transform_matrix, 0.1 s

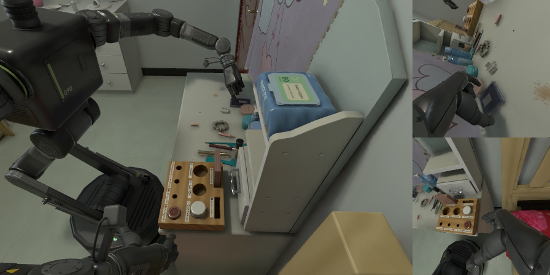R 446 -350 164, -41 67 -62, 87 7 -49, 96, tips 15 -12 123, 21 106 124, 4 106 125, -13 107 122, -28 104 102. L 576 380 46, 47 5 -88, -11 99 0, 55, tips 16 1 124, 15 -94 125, 6 -43 74, -10 -40 66, -21 -39 59. Base. Camera 608 -510 639, -14 69 -71, 98 20 0
right matrix: 0.285 0.868 -0.407 0.446 0.738 0.072 0.671 -0.350 0.612 -0.492 -0.620 0.164; gripper: 0.096; thumb: 0.015 -0.012 0.123; index: 0.021 0.106 0.124; middle: 0.004 0.106 0.125; ring: -0.013 0.107 0.122; little: -0.028 0.104 0.102
left matrix: -0.875 -0.106 0.472 0.576 -0.095 0.994 0.046 0.380 -0.474 -0.005 -0.880 0.046; gripper: 0.055; thumb: 0.016 0.001 0.124; index: 0.015 -0.094 0.125; middle: 0.006 -0.043 0.074; ring: -0.010 -0.040 0.066; little: -0.021 -0.039 0.059
base: 0.000 0.000 0.000

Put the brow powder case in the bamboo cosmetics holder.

right matrix: 0.285 0.868 -0.408 0.446 0.737 0.073 0.672 -0.350 0.613 -0.492 -0.619 0.164
left matrix: -0.875 -0.107 0.472 0.576 -0.095 0.994 0.050 0.381 -0.475 -0.001 -0.880 0.044; thumb: 0.015 0.001 0.124; middle: 0.006 -0.043 0.075
